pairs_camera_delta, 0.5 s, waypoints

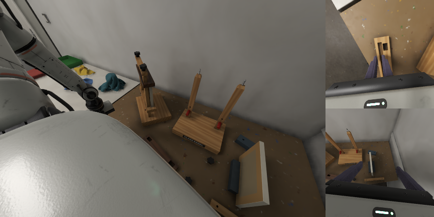R 300 100 51, 46 22 86, 71 50 -50, 128. L -314 114 636, 0 71 71, 73 -48 48, 17. Base. Head 45 45. Camera 1348, 0 -71 -71

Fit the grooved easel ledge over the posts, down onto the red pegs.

R: position x=+0 y=+0 z=+0 | L: position x=+28 y=+30 z=-23 rotation rx=+0.0 ry=-0.1 rz=-0.4
